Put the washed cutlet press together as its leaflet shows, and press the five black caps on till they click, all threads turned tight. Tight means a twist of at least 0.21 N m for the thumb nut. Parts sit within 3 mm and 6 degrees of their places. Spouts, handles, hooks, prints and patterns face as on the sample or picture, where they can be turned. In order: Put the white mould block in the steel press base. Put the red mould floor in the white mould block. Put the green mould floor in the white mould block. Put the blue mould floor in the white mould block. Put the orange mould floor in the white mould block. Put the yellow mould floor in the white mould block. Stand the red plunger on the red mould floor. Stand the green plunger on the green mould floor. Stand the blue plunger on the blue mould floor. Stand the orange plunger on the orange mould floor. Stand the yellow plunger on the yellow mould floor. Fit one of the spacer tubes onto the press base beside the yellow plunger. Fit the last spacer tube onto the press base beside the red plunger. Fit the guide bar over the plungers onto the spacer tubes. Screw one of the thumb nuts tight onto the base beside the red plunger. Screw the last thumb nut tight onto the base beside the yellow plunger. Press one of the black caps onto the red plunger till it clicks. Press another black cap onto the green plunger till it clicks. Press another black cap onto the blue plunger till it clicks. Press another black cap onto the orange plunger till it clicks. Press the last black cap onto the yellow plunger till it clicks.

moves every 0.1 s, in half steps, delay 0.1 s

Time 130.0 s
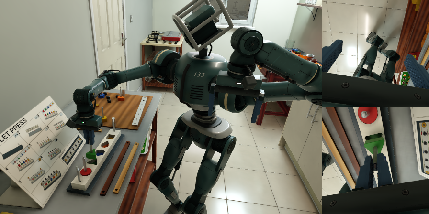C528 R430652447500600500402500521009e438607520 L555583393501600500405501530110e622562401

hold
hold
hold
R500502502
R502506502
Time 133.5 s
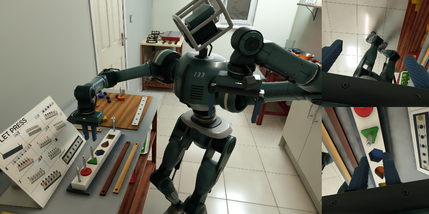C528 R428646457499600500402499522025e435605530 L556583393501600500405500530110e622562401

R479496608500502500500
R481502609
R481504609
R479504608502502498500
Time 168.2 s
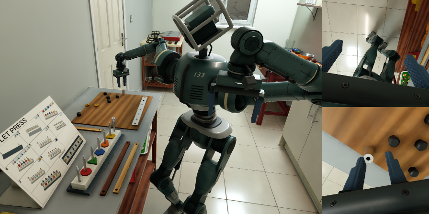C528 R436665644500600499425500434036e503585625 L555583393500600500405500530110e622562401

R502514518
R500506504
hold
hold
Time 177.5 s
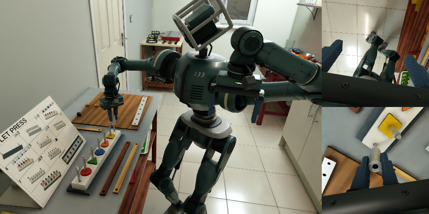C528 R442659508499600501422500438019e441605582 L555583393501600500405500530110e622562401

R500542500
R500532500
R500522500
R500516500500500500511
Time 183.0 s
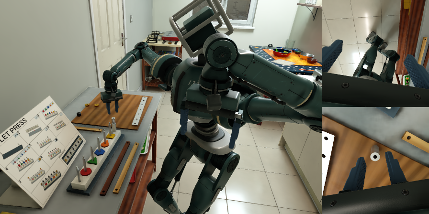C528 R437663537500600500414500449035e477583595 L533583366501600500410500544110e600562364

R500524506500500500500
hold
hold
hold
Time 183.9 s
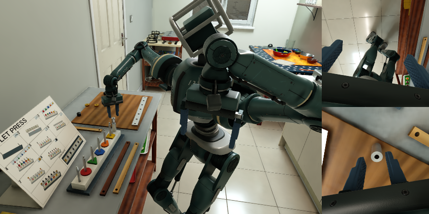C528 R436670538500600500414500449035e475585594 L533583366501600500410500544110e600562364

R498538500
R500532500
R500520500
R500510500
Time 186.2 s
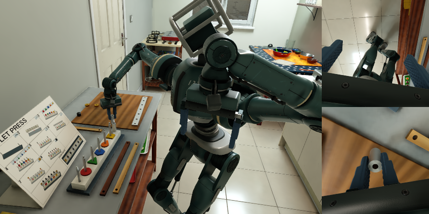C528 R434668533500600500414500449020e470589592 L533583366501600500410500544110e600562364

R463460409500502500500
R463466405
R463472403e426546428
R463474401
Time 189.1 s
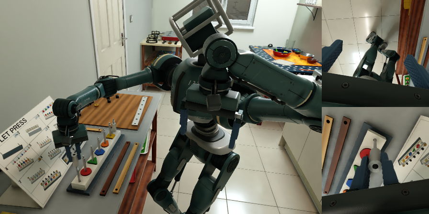C528 R424646418500600500412500453020e442602489 L533583366501600500410500544110e600562364

R502510500
R500510500
R500510500498500502500
R500510500
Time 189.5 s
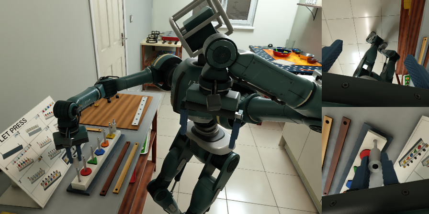C528 R424648418500600499412499453020e442603490 L533583366501600500410500544110e600562364

R500510500
R500510500
R500510500
R500510500
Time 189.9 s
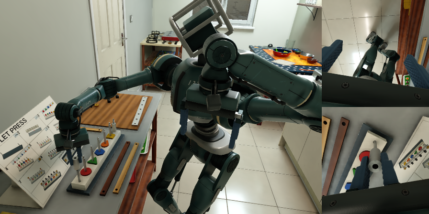C528 R424650418499600499412499453020e442605490 L533583366501600500410500544110e600562364

R500510500
R500510500
R500510500
R500510500
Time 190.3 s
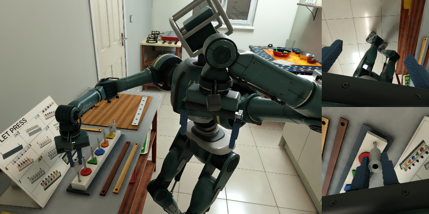C528 R424653418499600499412499453020e442606490 L533583366501600500410500544110e600562364

R498508500
hold
hold
hold
R500520500
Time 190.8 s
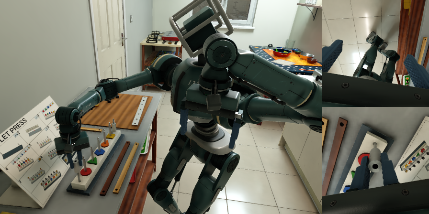C528 R424654418499600499412499453020e443606490 L533583366501600500410500544110e600562364

R500542500
R500554500
R500552500
R500540500
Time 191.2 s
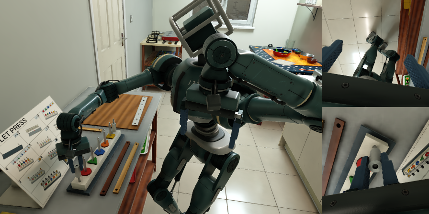C528 R424663418499600499412499453020e443611490 L533583366501600500410501544110e600562364

R500524500500500500510
R500510500
hold
hold
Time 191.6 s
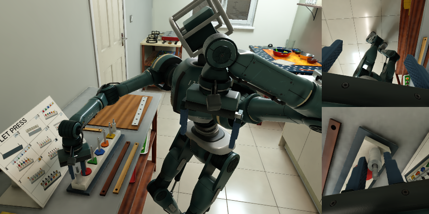C528 R424667418499600499412499453030e444612490 L533583366501600500410500544110e600562364

hold
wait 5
R500480502
R500456504500502500500
R502432514500510500500
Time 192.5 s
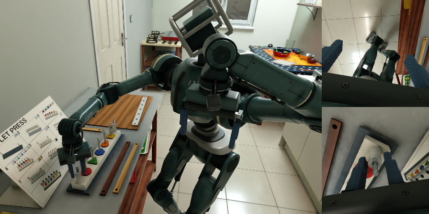C528 R424663418499600499412499453030e443610491 L533583366501600500410500544110e600562364

R505422530500520498520
R510430556500526498500
R512452582502526498500
R515480598502528498500
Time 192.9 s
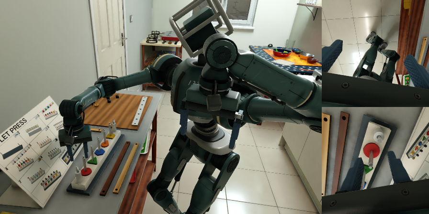C528 R426648430499600499405499469050e437606503 L533583366501600500410500544110e600562364

R517502604502528498500
R519512605502528498500e491528602
R521516605502528498500
R521518603502528498500
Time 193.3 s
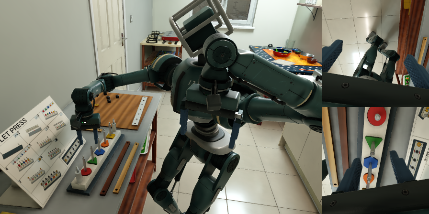C528 R430649452499600499401499490050e435611525 L533583366501600500410500544110e600562364

R521520603502528498500
R521520603500524498500
R521518603500518498500
R523518603502510498500
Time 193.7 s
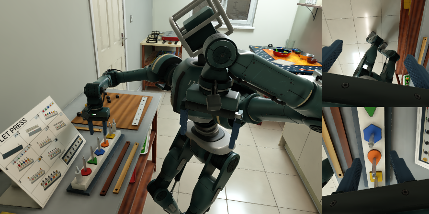C528 R434653475500600499400500508050e439612548 L533583366501600500410500544110e600562364

R523518603502504500500
R525516601
R527516601
R527516601500500498500
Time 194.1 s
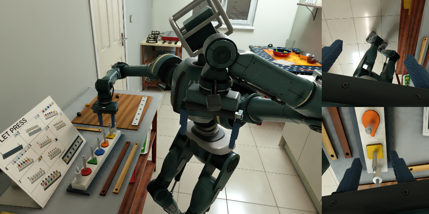C528 R440657497499600500400499509050e449606571 L533583366501600500410500544110e600562364

R527516601
R529516599
R531516599
R531516599
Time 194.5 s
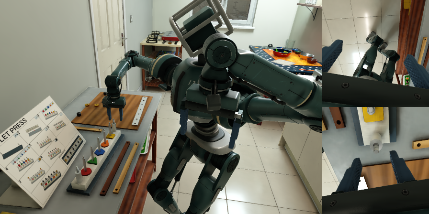C528 R446660519500600500400500509050e467591590 L533583366501600500410500544110e600562364

R533516599e600422549
R535516599
R535516599
R535516599
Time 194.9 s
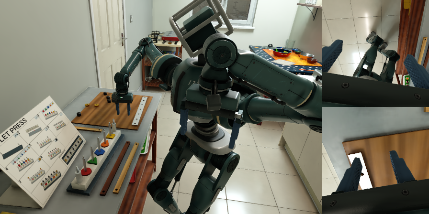C528 R454664540500600500400500509050e488574597 L533583366501600500410500544110e600562364

R537516597
R539514597e584450495
R539516599
R537518599500502502500
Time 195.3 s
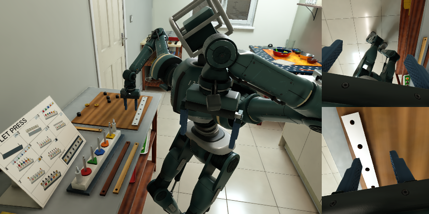C528 R463667562500600500400500509050e506563596 L533583366501600500410500544110e600562364

R537518597
R537520591502500500500
R533524585e532498499
R524526561
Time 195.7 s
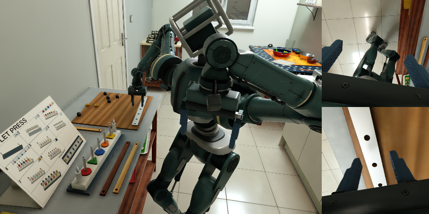C528 R471672582500600500400500510050e516559595 L533583366501600500410500544110e600562364

R513524536
R506514516
hold
hold
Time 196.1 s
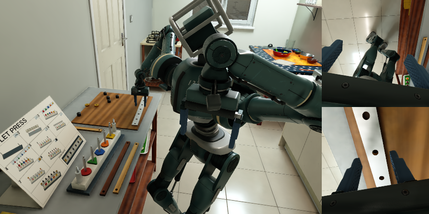C528 R473675586500600500400500510050e516560595 L533583366501600500410501544110e600562364

R500516496
R500534496
R498536498
R498528498
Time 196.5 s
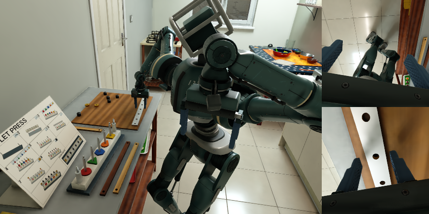C528 R473681586500600500400500509050e512563597 L533583366501600500410501544110e600562364

R500514498
hold
hold
R500500500500502500460
R500502500500502500460
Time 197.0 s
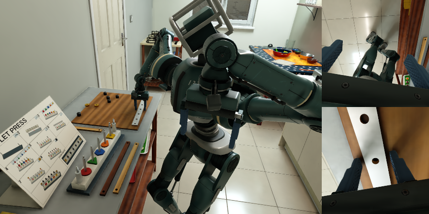C528 R473683586500600500400500510050e511564597 L533583366501600500410500544110e600562364

R500502500500500500460
R500500500500500500463
hold
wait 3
R494482496
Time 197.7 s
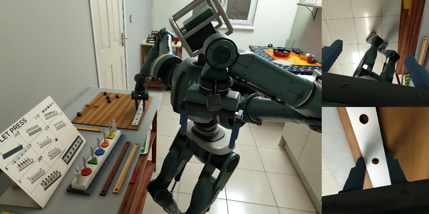C528 R473683586500600500401500510036e511564597 L533583366501600500410500544110e600562364

R484462490
R459456473500508500500e504492496
R433458454500516500500e480508503
R416464445500514500500e454518505
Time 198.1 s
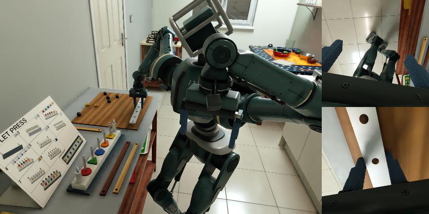C528 R466676582500600500401500515036e510563597 L533583366501600500410500544110e600562364

R412470441498508500500e446526508
R414472435e440534506
R418472428e438538504
R426470422
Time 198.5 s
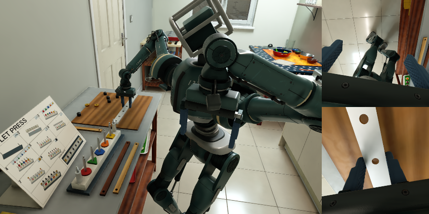C528 R447669568501600500402501521036e497570598 L533583366501600500410501544110e600562364

R433470418
R443468412
R451468405
R461468401
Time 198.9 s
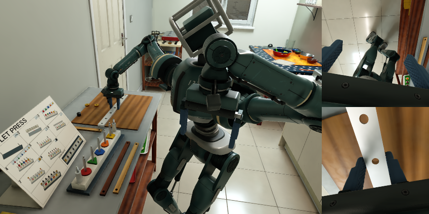C528 R433663550500600500402500521036e482579596 L533583366501600500410501544110e600562364

R471468397
R481468395
R489468394
R495468394500498500500
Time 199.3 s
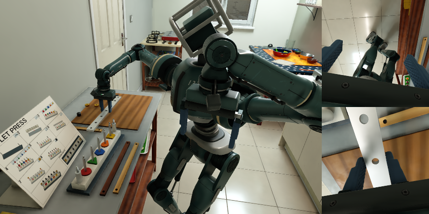C528 R428656527500600500402500521036e465592588 L533583366501600500410501544110e600562364

R503468394
R509470392
R513470392e431540414
R513470394
